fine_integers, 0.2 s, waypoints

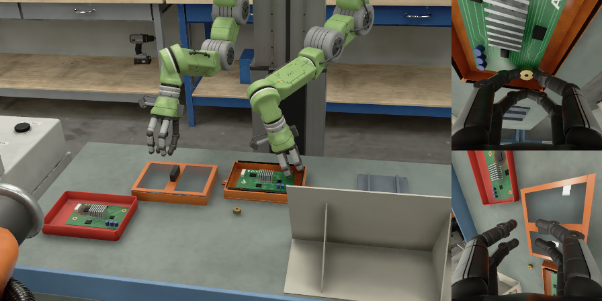R 535 -288 137, 46 -10 -88, -88 10 -47, 29, tips 19 -23 147, 18 22 146, -18 22 146, -18 -22 146. L 439 77 43, -6 34 -94, -98 -19 0, 14, tips 19 14 146, 18 -16 146, -18 -4 141, -18 6 142. Base. Camera 1821 212 917, -84 -20 -50, -21 98 -5
53460,-28848,13730,-18553,20969,-5594,2871,1856,-2264,14682,1842,2208,14634,-1842,2196,14645,-1842,-2224,14643,43949,7721,4287,-22347,18369,3921,1436,1941,1443,14551,1842,-1593,14576,-1842,-356,14134,-1842,591,14170,0,0,0

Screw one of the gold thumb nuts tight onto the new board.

53502,-28857,13700,-18560,20973,-5598,2878,1855,-2206,14692,1842,2210,14648,-1842,2226,14653,-1842,-2254,14651,44139,7718,4321,-21757,18966,3823,0,1832,-1522,12804,1842,2542,11865,-1842,2466,12079,-1842,-2329,12111,5,-2,-1
